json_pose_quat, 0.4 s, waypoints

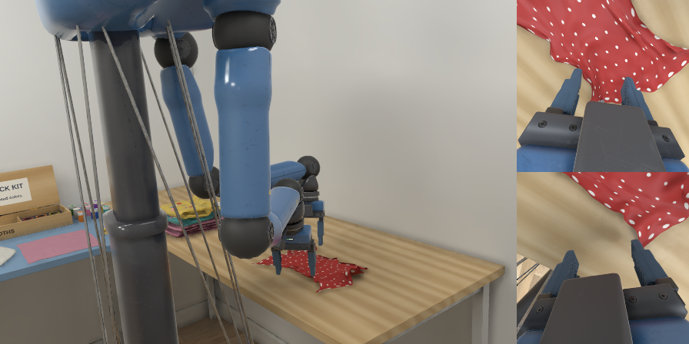R 275 -5 855, 13 16 -98, 76 -65 0, 80. L 414 152 855, -14 -15 -98, -77 64 1, 60. Base. Camera -304 -1041 1368, 42 88 -20, 89 -44 -7
{"right": {"position": [0.275, -0.005, 0.855], "rotation": [0.043, -0.903, -0.418, -0.094], "gripper": 0.080}, "left": {"position": [0.414, 0.152, 0.855], "rotation": [0.095, 0.423, -0.900, 0.041], "gripper": 0.060}, "base": [0.000, 0.000, 0.000]}

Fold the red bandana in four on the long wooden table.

{"right": {"position": [0.280, 0.024, 0.854], "rotation": [0.033, -0.950, -0.294, -0.098]}, "left": {"position": [0.421, 0.124, 0.854], "rotation": [0.099, 0.308, -0.946, 0.031], "gripper": 0.057}}
